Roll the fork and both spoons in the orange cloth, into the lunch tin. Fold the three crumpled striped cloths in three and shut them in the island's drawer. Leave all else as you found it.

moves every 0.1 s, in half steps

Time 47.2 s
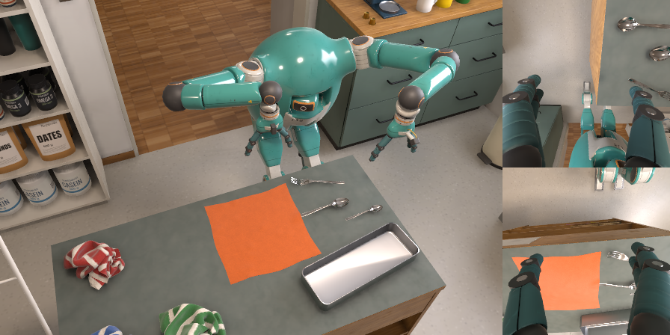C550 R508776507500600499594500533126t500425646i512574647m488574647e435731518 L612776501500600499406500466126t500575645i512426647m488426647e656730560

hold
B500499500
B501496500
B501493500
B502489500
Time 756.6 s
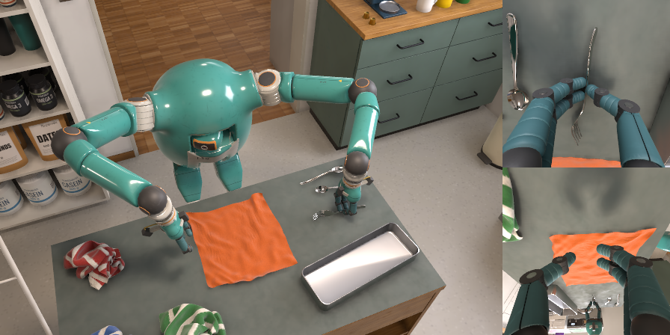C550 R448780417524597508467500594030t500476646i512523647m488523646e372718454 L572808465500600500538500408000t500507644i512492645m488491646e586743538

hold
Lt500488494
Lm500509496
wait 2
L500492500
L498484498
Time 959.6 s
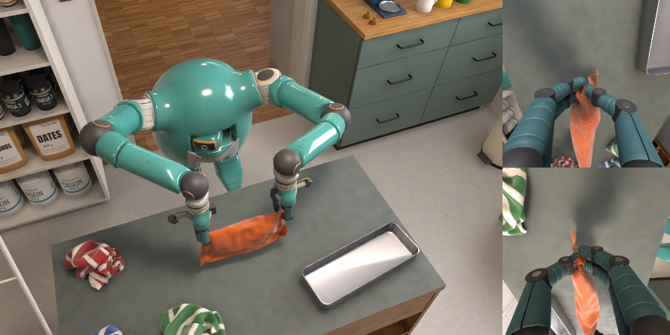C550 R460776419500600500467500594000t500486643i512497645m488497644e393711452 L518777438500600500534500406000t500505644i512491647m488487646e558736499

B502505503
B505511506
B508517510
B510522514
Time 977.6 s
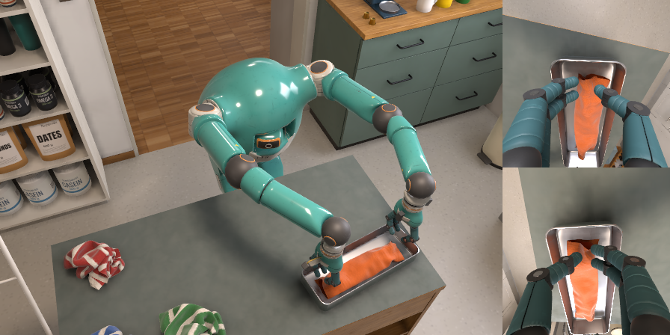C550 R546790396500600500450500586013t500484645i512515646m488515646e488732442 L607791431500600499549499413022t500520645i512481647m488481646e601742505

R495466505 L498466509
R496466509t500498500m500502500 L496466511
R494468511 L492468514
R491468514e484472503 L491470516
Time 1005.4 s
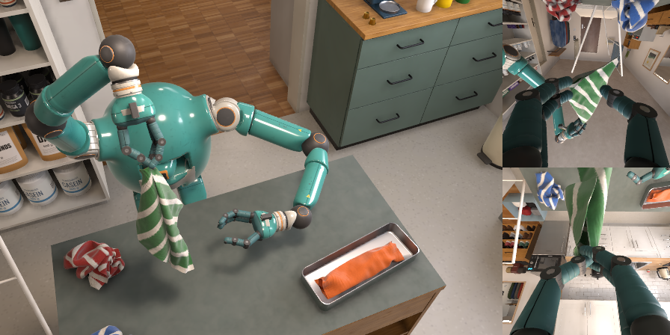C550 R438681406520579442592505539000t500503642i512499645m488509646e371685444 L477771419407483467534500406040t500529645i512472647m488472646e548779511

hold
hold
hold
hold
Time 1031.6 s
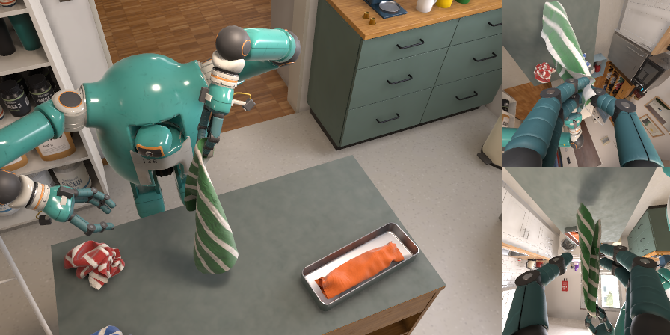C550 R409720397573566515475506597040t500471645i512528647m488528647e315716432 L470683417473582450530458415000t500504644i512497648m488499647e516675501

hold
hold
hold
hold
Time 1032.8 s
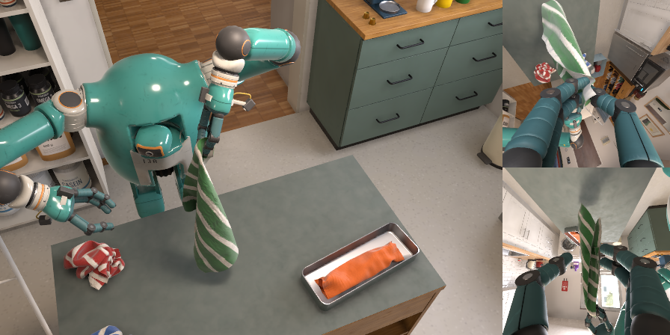C550 R409720397573566515475506597040t500471645i512528647m488528647e315716432 L470683417473582450530458415000t500504644i512497648m488499647e516675501

hold
hold
hold
hold
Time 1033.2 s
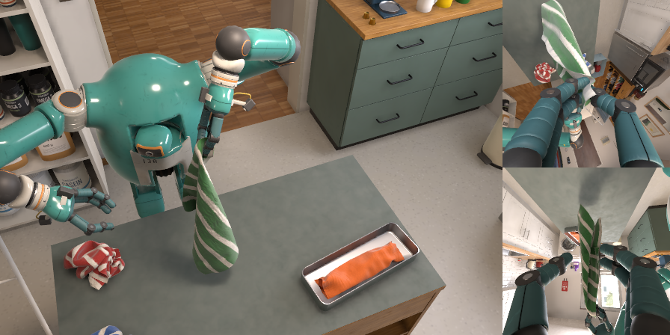C550 R409720397573566515475506597040t500471645i512528647m488528647e315716432 L470683417473582450530458415000t500504644i512497648m488499647e516675501

hold
hold
hold
hold
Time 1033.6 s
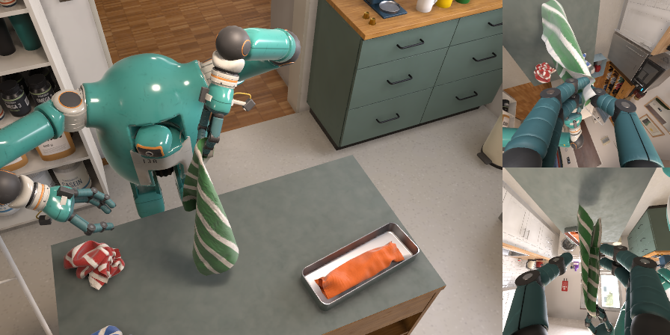C550 R409720397573566515475506597040t500471645i512528647m488528647e315716432 L470683417473582450530458415000t500504644i512497648m488499647e516675501

R500486500498498502500
R502472500
R505466503497498505500
R507472507497498505500
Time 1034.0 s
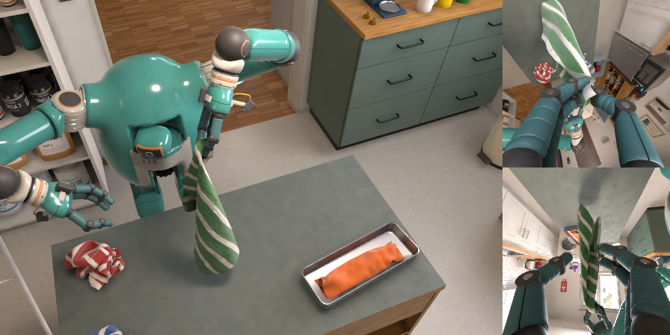C550 R410716398572568515474507596040t500471645i512528647m488528647e317713431 L469683417473582450530458415000t500504644i512497648m488499647e515675501

R511476506497498505500
R511482504497498505500
R515488503498494502500
R522490506498492500500
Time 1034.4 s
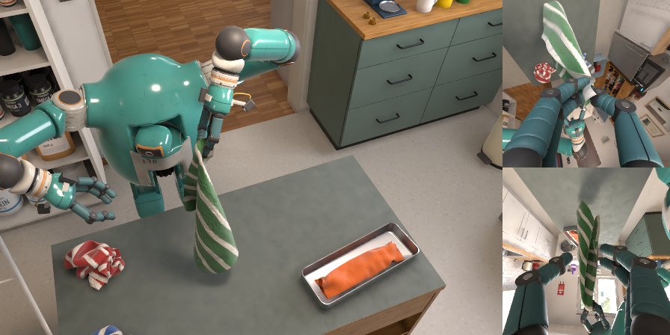C550 R412712399570570515471508595040t500471645i512528647m488528647e321710429 L470683417473582450530458415000t500504644i512497648m488499647e515675501

R526492507498492500500
R526494509500494500500
R517496505500496500500
R506500501
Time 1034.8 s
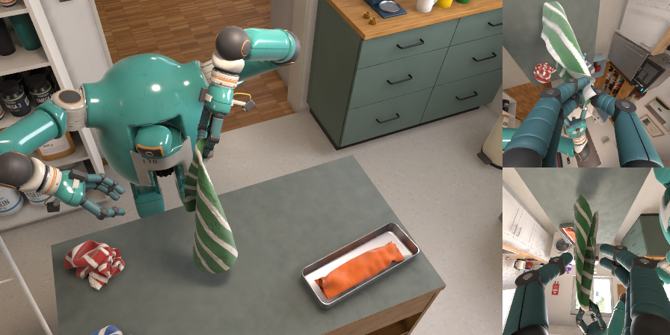C550 R417710401569571518467509594040t500471645i512528647m488528647e326709427 L470683417473582450530458415000t500504644i512497648m488499647e515675501

hold
hold
hold
hold
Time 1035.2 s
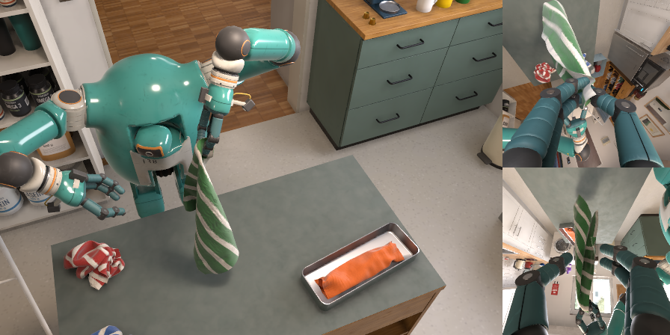C550 R417710400569571518467509594040t500471645i512528647m488528647e326709427 L470683417473582450530458415000t500504644i512497648m488499647e515675501

hold
hold
hold
hold
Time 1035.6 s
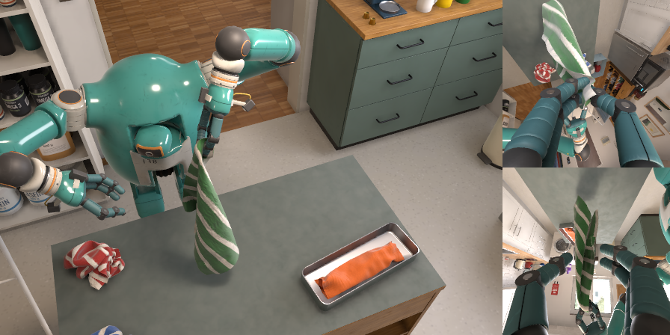C550 R417710400569571518467509594040t500471645i512528647m488528647e326709427 L470683417473582450530458415000t500504644i512497648m488499647e515675501

hold
hold
hold
hold
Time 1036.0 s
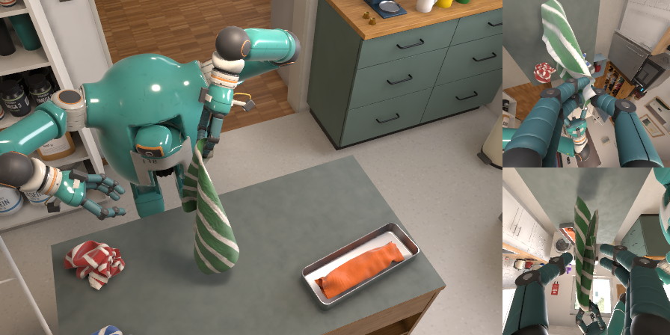C550 R417710400569571518467509594040t500471645i512528647m488528647e326709427 L470683417473582450530458415000t500504644i512497648m488499647e515675501

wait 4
B499503500
B499506500
B499508500
B498510500
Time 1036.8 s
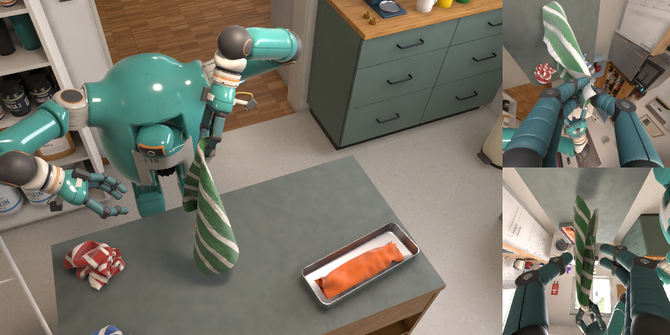C550 R420710402569571518467509594040t500471645i512528647m488528647e329709429 L472683418473582450530458415000t500504644i512497648m488499647e518675503

B497513500
B496516500
B496518500
B496520501
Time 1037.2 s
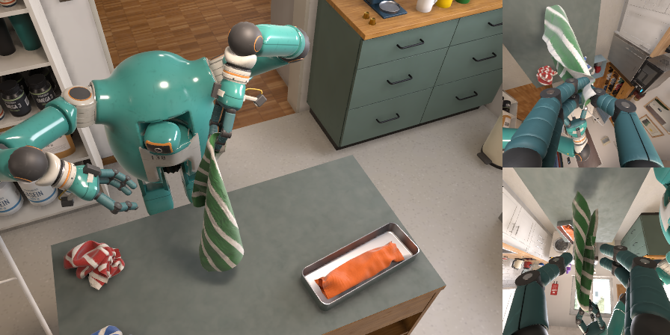C550 R425710405569570518467509594040t500471645i512528647m488528647e333709432 L477683421473582450530458415000t500504644i512497648m488499647e523675506

B496523501
B495525500
B494527500
B494528500
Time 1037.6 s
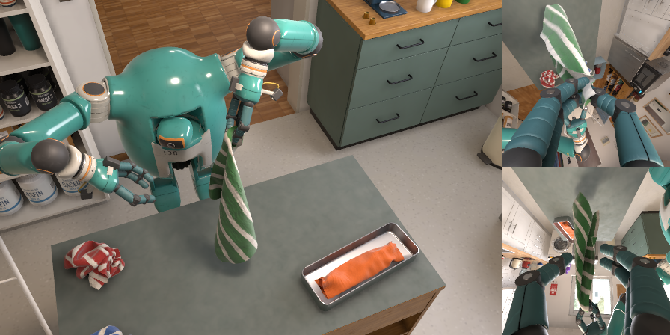C550 R434710411569570518466509594040t500471645i512528647m488528647e343709438 L487683427473582450531458415000t500504644i512497648m488499647e533675512

B494530500
R500500500 B493532500
B493534501
B493535501
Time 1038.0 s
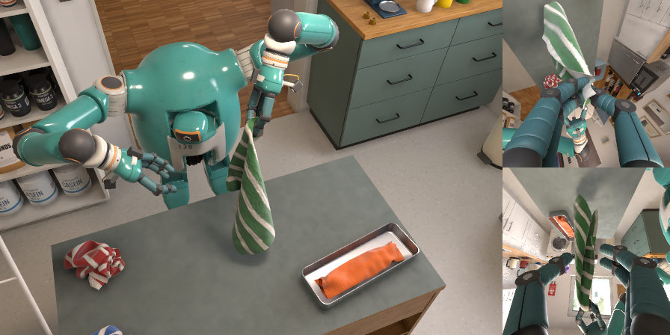C550 R447710418569571518466509594040t500471645i512528647m488528647e355709445 L499683435473582450531458415000t500504644i512497648m488499647e545675519

B493536500
B492537500
B492538500
B492539500
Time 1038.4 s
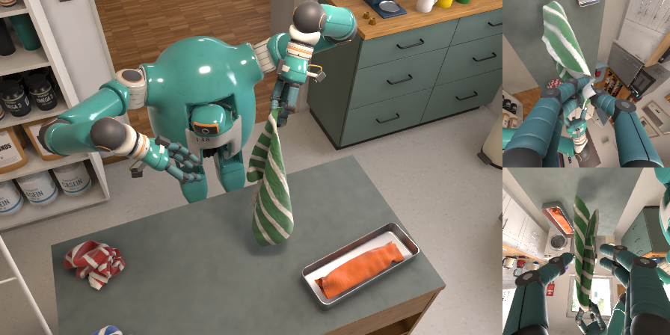C550 R461710427569570518466509594040t500471645i512528647m488528647e370709454 L513683443473582450531458415000t500504644i512497648m488499647e559675528

B492539501
B492539501
B492540500
B491540500
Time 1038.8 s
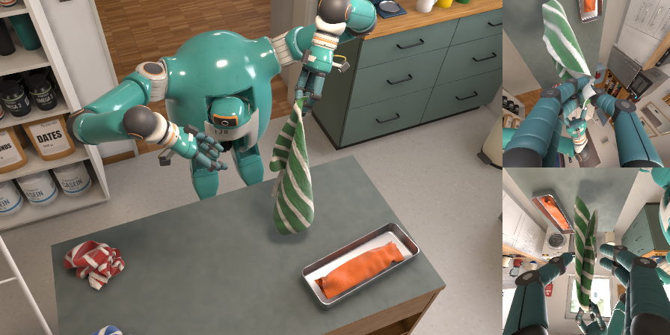C550 R476710436569570518466509594040t500471645i512528647m488528647e385709463 L528683453473582450531458415000t500504644i512497648m488499647e574675537

B491539500
B492539501
B492539501
B492538500
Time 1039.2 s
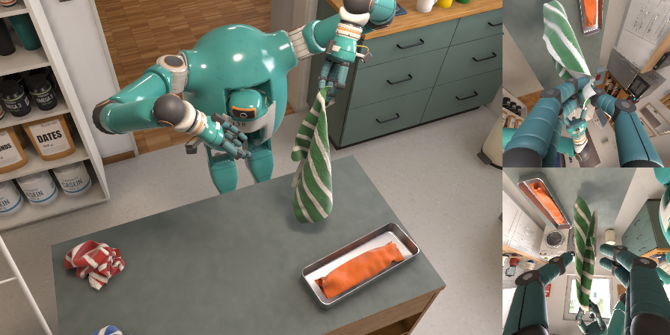C550 R491710446569571518466509594040t500471645i512528647m488528647e400709472 L544683462473582450531458415000t500504644i512497648m488499647e589675547

B492537500
B493536500
B493535500
B493533500
